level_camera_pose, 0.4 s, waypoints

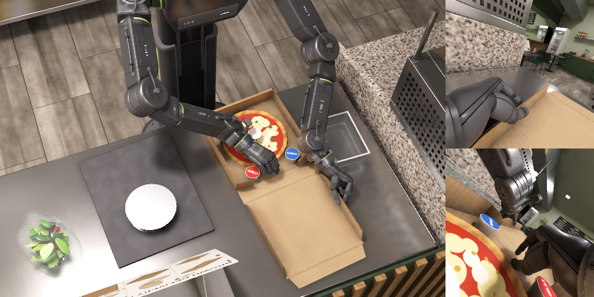R 192 1717 982, 42 85 -31, 69 -52 -50, 2, tips 13 29 103, 13 51 106, 5 37 62, -8 33 56, -18 32 50. L 392 1710 875, -3 58 -82, -100 1 4, 0, tips 14 -33 104, 15 -46 106, 5 -37 61, -8 -34 54, -18 -33 49. Base. Camera 1736, 2 85 53, 100 -2 0
R548929496542585469569448450002t500500500i500500500m500500500r500500500l500500500 L598928469497558418400501504000t500500500i500500500m500500500r500500500l500500500 B500500500

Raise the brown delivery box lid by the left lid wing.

R548931496541586469569449450032t500470502l500500499 L598927468497557418400501504000t500482491i503526487m500500496r500500497l501500497
